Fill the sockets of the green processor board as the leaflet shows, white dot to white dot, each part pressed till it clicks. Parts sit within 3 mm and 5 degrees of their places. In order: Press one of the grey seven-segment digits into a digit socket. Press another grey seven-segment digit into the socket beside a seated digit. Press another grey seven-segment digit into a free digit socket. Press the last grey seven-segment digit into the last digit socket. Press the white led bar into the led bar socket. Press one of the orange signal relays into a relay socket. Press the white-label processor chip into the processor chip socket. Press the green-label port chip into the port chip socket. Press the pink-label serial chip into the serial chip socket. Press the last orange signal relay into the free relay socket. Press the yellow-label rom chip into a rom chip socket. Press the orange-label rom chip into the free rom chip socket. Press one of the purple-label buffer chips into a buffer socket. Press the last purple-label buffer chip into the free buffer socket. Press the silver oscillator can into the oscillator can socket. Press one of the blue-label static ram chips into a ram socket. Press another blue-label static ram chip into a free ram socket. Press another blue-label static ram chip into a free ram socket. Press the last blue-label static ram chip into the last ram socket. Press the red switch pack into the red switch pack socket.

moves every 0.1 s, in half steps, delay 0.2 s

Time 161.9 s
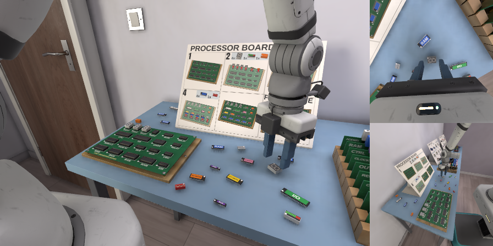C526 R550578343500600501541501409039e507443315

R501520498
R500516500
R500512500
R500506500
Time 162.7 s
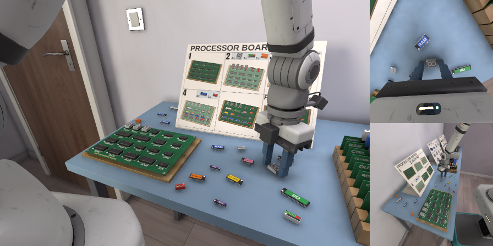C526 R550584343500600501540501408039e510446317

hold
hold
R500498500
R500492500
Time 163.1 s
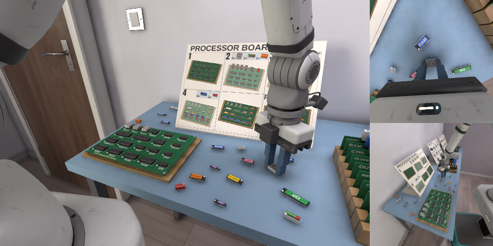C526 R550584343500600501540501408024e510446317

R496484502500498500500
R485468509500488500500
R470456519500474500500
R448458531500454500500
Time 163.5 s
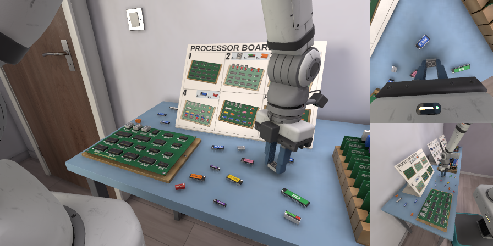C526 R549581343500600501541501409024e507443316

R428472545500438500500
R414486552500426500500
R407496555500420500500
R406500557500418500500
